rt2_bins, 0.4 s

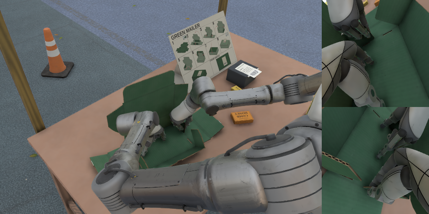R 588 -104 36, 13 -30 -94, 40 89 -23, 0, tips 17 40 134, 18 54 135, 7 49 68, -11 47 60. L 606 42 15, 1 -1 -100, -8 100 -1, 70, tips 9 9 133, 16 -108 135, 7 -47 81, -11 -43 71. Base. Camera 24 559 938, 54 -51 -67, -69 -73 0

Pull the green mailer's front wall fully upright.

0 129 128 127 128 128 128 255 128 128 128 128 129 129 128 128 128 128 128 128 129 128 147 128 128 128 112 128 130 127 128 126 128 128 128 128 128 128 128 128 128 128
